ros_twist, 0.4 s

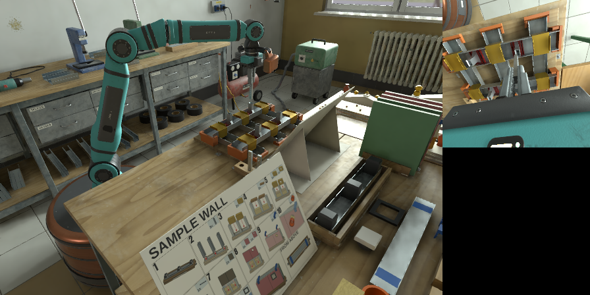R 647 478 228, 0 0 -100, 33 95 0, 7. Base. Camera 1058 -745 664, -36 76 -53, 91 41 -4

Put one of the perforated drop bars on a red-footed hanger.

twist: {linear: {x: 0.000, y: 0.000, z: -0.004}, angular: {x: 0.00, y: 0.00, z: 0.02}}
gripper: {position: 0.000}
cmd_vel: {linear: {x: 0.000, y: 0.000}, angular: {z: 0.000}}
